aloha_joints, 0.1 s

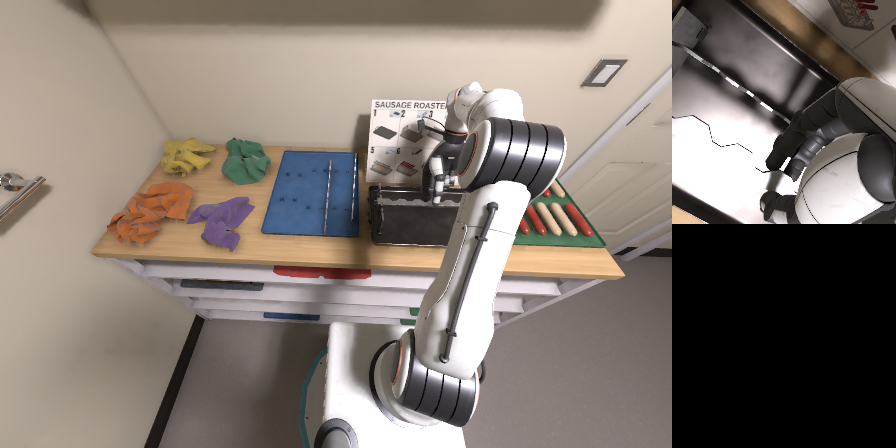R joints 14 36 75 -34 99 -44, 566 -138 954, -77 -1 -64, 64 1 -77, 21, tips 22 45 176, 34 88 178, 9 87 178, -14 57 94, -30 55 85. Torso joints 477. Base. Head 3 53. Camera 16 160 1535, 60 3 -80, 5 -100 0
[0.251, 0.621, 1.306, -0.588, 1.726, -0.775, 0.15, 0.022, 0.045, 0.176, 0.034, 0.088, 0.178, 0.009, 0.087, 0.178, -0.014, 0.057, 0.094, -0.030, 0.055, 0.085, 0.477, 0.000, 0.000, 0.000, 0.051, 0.926]

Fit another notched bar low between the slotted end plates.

[0.251, 0.617, 1.307, -0.590, 1.729, -0.777, 0.11, 0.022, 0.047, 0.176, 0.034, 0.083, 0.178, 0.009, 0.083, 0.178, -0.014, 0.056, 0.093, -0.030, 0.055, 0.084, 0.477, 0.000, 0.000, 0.000, 0.051, 0.926]
